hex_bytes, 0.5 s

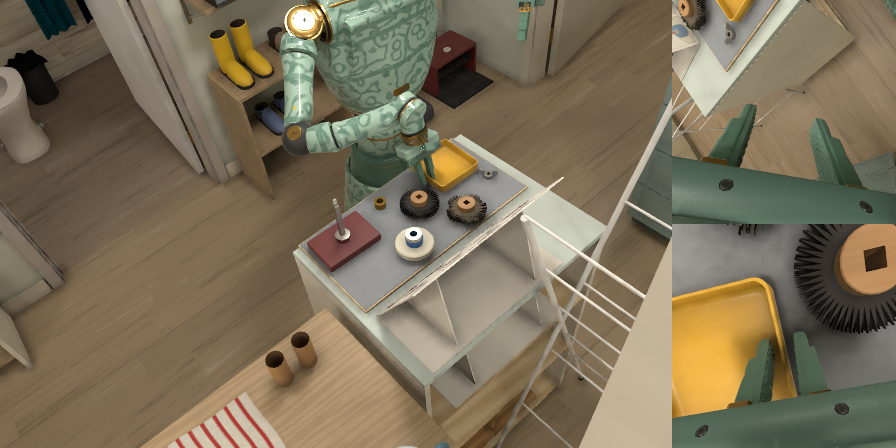R 64 1181 1133, 16 96 -22, -81 0 -59, 20. L 353 969 1410, -15 87 -48, 27 50 82, 52. Base. Camera 2113, -12 76 64, 99 15 0

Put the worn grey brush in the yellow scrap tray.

87B7FE64C7FD7F57FED18800800800800800800874800800800
